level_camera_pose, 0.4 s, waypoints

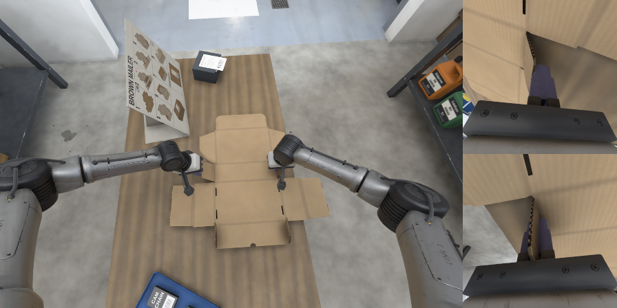R 181 786 269, 0 100 1, -100 1 -6, 2. L -122 759 243, 40 92 3, -92 40 -6, 0. Base. Head 3 68. Camera 1618, 0 93 38, 100 0 0
R545697317500600501400501494002 L469690311540592503408540494000 B500500500 E500500

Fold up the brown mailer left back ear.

R545697317500600500400500494000 L484688312547588503412547494000
